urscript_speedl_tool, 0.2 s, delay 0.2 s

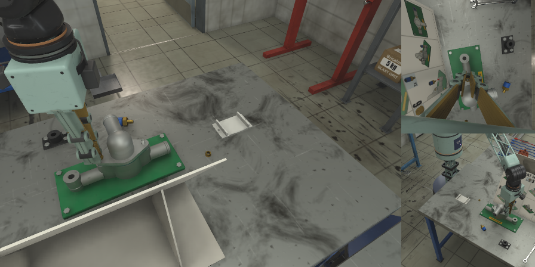R -225 439 356, 0 100 0, -18 0 98, 12. Camera 538, 1 73 68, 100 -2 0

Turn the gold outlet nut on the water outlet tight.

speedl(in_tool([0.000, 0.013, 0.000, 0.03, 0.01, 1.53]), a=5)
rq_move(223)
